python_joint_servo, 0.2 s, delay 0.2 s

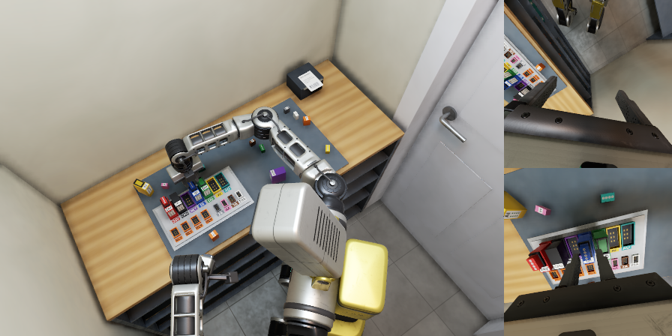R joints 95 42 -91 81 -87 93 82, 521 -245 134, 0 0 -100, -70 -72 0, 30. L joints 135 39 -96 111 -49 98 -106, 318 126 328, 0 0 -100, 0 100 0, 110. Torso joints 416. Base. Camera 97 259 1301, 17 -45 -88, -97 -24 -6
right.servo_j([1.652, 0.740, -1.587, 1.410, -1.523, 1.618, 1.440])
right.gripper.move(0.030)
left.servo_j([2.363, 0.678, -1.675, 1.940, -0.852, 1.717, -1.858])
left.gripper.move(0.110)
torso.move(0.416)
base.move(0.000, 0.000, 0.000)

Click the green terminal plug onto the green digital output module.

right.servo_j([1.663, 1.041, -1.570, 1.660, -1.516, 1.647, 1.456])
